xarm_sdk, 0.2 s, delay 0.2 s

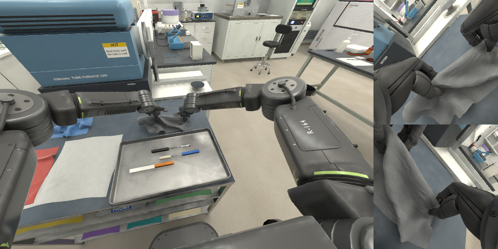R 637 -94 17, 0 0 -100, 98 17 0, 1, tips 12 29 105, 18 43 106, 2 43 107, -11 38 102, -23 40 92. L 637 43 50, 0 0 -100, -99 15 0, 14, tips 13 -19 105, 18 -47 106, 3 -45 106, -10 -54 102, -23 -41 92. Base. Camera 134 -15 506, 68 -13 -72, -19 -98 0
right.set_servo_cartesian([637.5, -94.4, 16.7, -179.9, 0.2, 100.1])
right.set_gripper_position(16)
right.move_thumb(11.5, 28.8, 105.4)
right.move_index(18.5, 43.2, 105.8)
right.move_middle(1.9, 42.6, 107.1)
right.move_ring(-10.5, 38.1, 102.2)
right.move_little(-23.1, 40.1, 91.9)
left.set_servo_cartesian([637.2, 42.6, 50.1, 179.9, -0.3, -98.4])
left.set_gripper_position(151)
left.move_thumb(12.9, -19.3, 104.8)
left.move_index(17.5, -47.2, 105.6)
left.move_middle(3.1, -45.2, 105.8)
left.move_ring(-10.2, -53.8, 102.2)
left.move_little(-23.3, -40.5, 92.3)
base.move(0.0, 0.0, 0.0)

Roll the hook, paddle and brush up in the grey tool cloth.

right.set_servo_cartesian([639.3, -94.7, 27.9, -179.9, 0.2, 100.0])
right.set_gripper_position(0)
right.move_thumb(13.7, 46.3, 99.7)
right.move_index(17.0, 33.7, 102.0)
right.move_middle(3.5, 35.8, 103.4)
right.move_ring(-10.5, 38.0, 102.2)
right.move_little(-22.9, 40.2, 91.8)
left.set_servo_cartesian([637.3, 42.7, 50.4, 179.9, -0.2, -98.3])
left.set_gripper_position(0)
left.move_thumb(12.7, -22.9, 104.7)
left.move_index(17.4, -44.8, 104.9)
left.move_middle(3.3, -43.1, 104.9)
left.move_ring(-10.2, -54.0, 102.2)
left.move_little(-23.2, -40.3, 92.2)
base.move(0.1, 0.0, 0.0)
